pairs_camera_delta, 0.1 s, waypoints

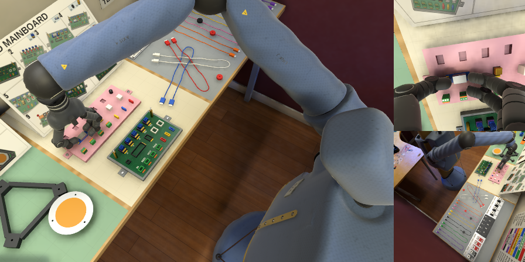R -378 19 978, 5 53 84, 69 -62 36, 30, tips 0 -27 159, 15 25 160, -15 25 160. Base. Camera 1618, 3 -52 -85

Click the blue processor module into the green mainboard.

position x=+0 y=+0 z=+0 rotation rx=+0.5 ry=-0.5 rz=+0.5 grip=-11 thumb thumb_x=+0 thumb_y=+6 thumb_z=+0 index index_x=+0 index_y=-5 index_z=+0 middle middle_x=+0 middle_y=-5 middle_z=+0 | base forward=+0 left=+0 turn_left=+0.0
